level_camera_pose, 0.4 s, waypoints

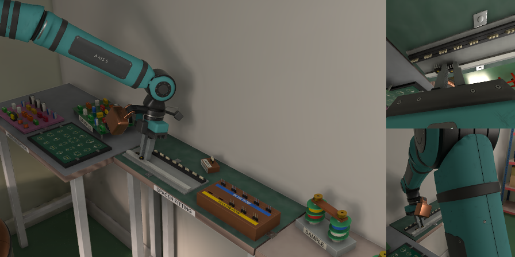R -141 741 1251, -21 97 -16, 63 0 -78, 14. Base. Camera 764, 0 46 89, 100 -1 0
R465685563479597484563500422014 B500500500

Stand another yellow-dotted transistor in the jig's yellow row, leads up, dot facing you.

R469677557488599491563500422010
